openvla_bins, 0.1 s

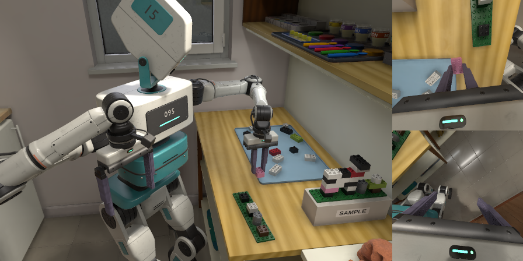R -175 178 793, 2 89 45, -64 36 -68, 128. L 260 164 1228, 3 89 46, -97 12 -18, 30. Base. Camera 775, -2 -89 -45

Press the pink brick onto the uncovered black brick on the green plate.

128 128 128 128 128 128 255 117 136 112 129 129 129 40 128 128 128
